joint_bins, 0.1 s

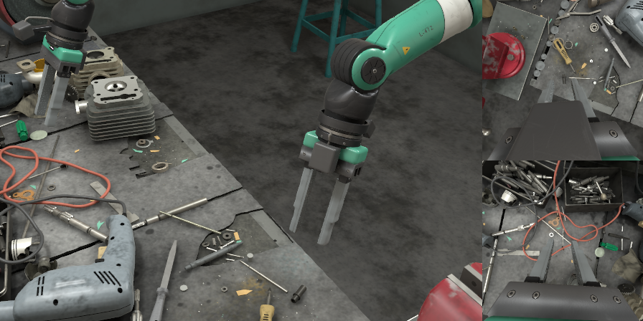R joints 34 1 72 13 -51 147, 309 -355 137, 41 -6 -91, -14 -99 0, 35. L joints -19 -25 94 -15 -49 38, 199 180 135, 39 7 -92, 19 -98 0, 35. Torso joints 567. Base. Camera 714 539 721, -57 -56 -60, -70 71 1

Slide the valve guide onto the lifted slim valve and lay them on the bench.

128 128 128 128 128 128 113 128 128 128 128 128 128 111 121 128 128 128
